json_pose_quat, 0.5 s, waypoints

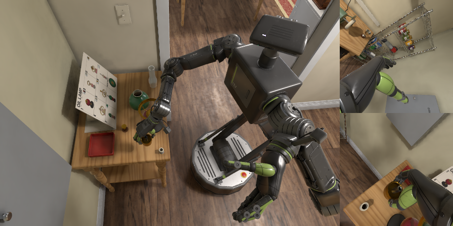R 572 -22 146, 0 0 -100, 100 9 0, 52, tips 15 15 124, 24 81 125, 6 82 125, -10 42 56, -22 41 51. L 439 442 679, 99 -13 3, -13 -92 38, 96, tips 15 12 123, 21 -106 124, 4 -106 125, -13 -107 122, -28 -104 102. Base. Camera 611 519 1195, -17 -52 -84, -95 33 -2
{"right": {"position": [0.572, -0.022, 0.146], "rotation": [0.001, 0.674, 0.738, 0.001], "gripper": 0.052, "thumb": [0.015, 0.015, 0.124], "index": [0.024, 0.081, 0.125], "middle": [0.006, 0.082, 0.125], "ring": [-0.010, 0.042, 0.056], "little": [-0.022, 0.041, 0.051]}, "left": {"position": [0.439, 0.442, 0.679], "rotation": [0.184, 0.691, 0.091, 0.693], "gripper": 0.096, "thumb": [0.015, 0.012, 0.123], "index": [0.021, -0.106, 0.124], "middle": [0.004, -0.106, 0.125], "ring": [-0.013, -0.107, 0.122], "little": [-0.028, -0.104, 0.102]}, "base": [0.000, 0.000, 0.000]}

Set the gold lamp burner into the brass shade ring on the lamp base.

{"right": {"position": [0.539, -0.071, 0.232], "rotation": [-0.004, 0.500, 0.866, 0.003], "gripper": 0.037, "thumb": [0.018, 0.037, 0.120], "index": [0.023, 0.066, 0.123], "middle": [0.006, 0.076, 0.124]}}
